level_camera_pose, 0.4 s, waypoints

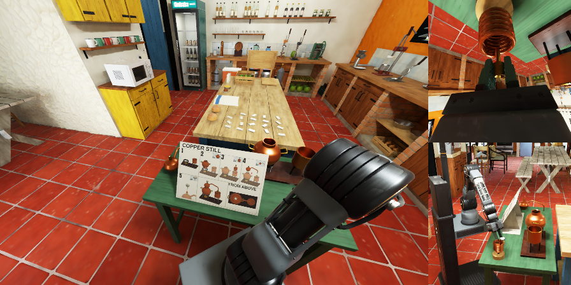R 531 542 316, 30 91 28, -68 0 73, 19. Base. Camera 1483, 0 63 78, 100 0 0
R633635329530591528432500573019 B500500500

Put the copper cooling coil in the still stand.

R632616336530591528432500573000
